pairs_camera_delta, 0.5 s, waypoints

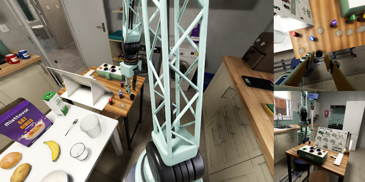R -40 -8 817, -1 72 70, 65 -52 55, 46. Base. Camera 659, 0 -73 -69

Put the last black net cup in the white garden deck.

position x=+2 y=+31 z=+24 rotation rx=-0.9 ry=+0.4 rz=-0.5 | base forward=+0 left=+0 turn_left=+0.0
